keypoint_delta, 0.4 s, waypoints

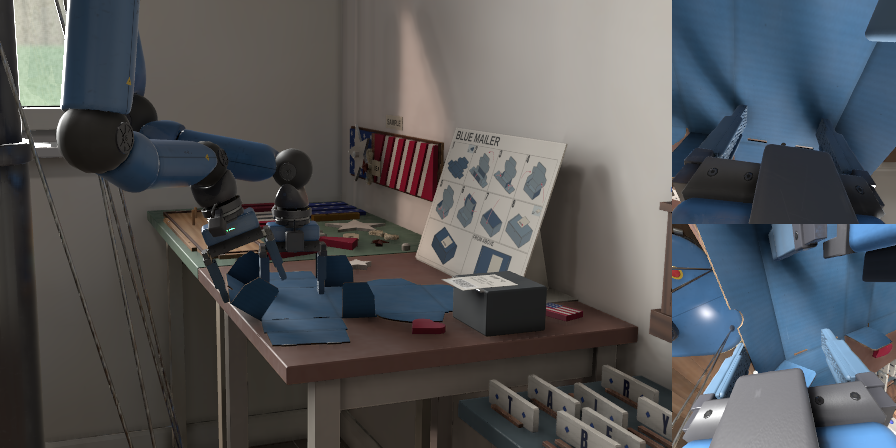R -142 374 1486, 35 94 6, 93 -35 14, 94. L -79 413 1607, 0 100 0, -99 0 -15, 93. Base. Camera 427, 0 18 98, 100 0 0

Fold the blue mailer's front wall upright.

R533481506500500499500500499 L497513500494500501504500500 B500500500
